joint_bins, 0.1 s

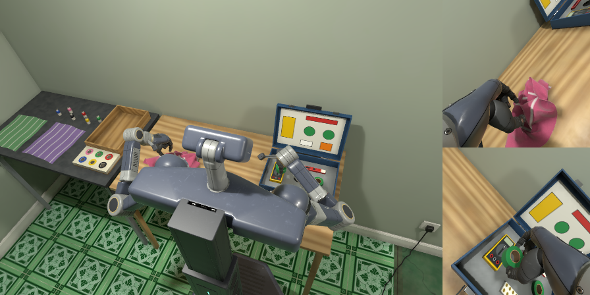R joints 43 51 -73 119 33 -93 39, 449 -103 124, 0 -1 -100, 97 26 0, 29, tips 14 17 124, 15 76 125, 6 45 63, -10 43 56, -22 42 51. L joints 107 60 -65 105 84 -87 -31, 347 451 152, 0 0 -100, -94 34 0, 16, tips 15 -25 124, 15 -69 126, 7 -44 74, -10 -41 66, -21 -39 60. Torso joints 547. Base. Camera -428 -274 1250, 59 32 -74, 37 -92 -10

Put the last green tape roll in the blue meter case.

142 127 129 123 135 136 113 36 128 128 128 128 128 128 128 128 128 128 128 128 128 128 128 128 128 128 128 128 128 128 44 128 128 128 128 128 128 128 128 128 128 128 128 128 128 128 128 128 128 128
